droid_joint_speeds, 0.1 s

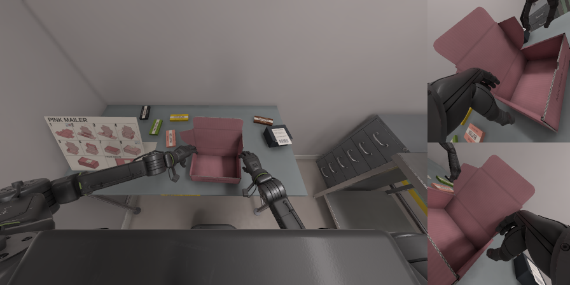R joints -24 17 -14 121 2 -27 8, 413 -132 140, 47 14 -87, 83 26 49, 39, tips 13 13 105, 18 65 105, 3 66 105, -10 66 102, -23 68 92. L joints 35 54 -76 116 12 -33 47, 434 112 135, 18 -15 -97, -75 62 -24, 70, tips 12 2 104, 18 -81 105, 3 -81 106, -11 -81 102, -23 -79 90. Torso joints 927. Base. Head 0 56. Camera 123 1 735, 56 0 -83, 0 -100 0

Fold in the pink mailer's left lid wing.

[0.84, 0.28, -0.60, -0.19, 0.64, -0.96, -0.26, 0.51, 0.000, -0.017, 0.001, 0.001, 0.013, 0.000, 0.000, 0.000, 0.000, 0.000, 0.000, 0.000, 0.000, 0.000, 0.000, -1.37, -0.10, 1.41, -0.22, -1.66, 0.38, 1.22, 0.13, 0.000, 0.000, 0.000, 0.000, 0.000, 0.000, 0.000, 0.000, 0.000, 0.000, 0.000, 0.000, 0.000, 0.000, 0.000, 0.000, 0.000, 0.000, 0.00, 0.00, 0.00]
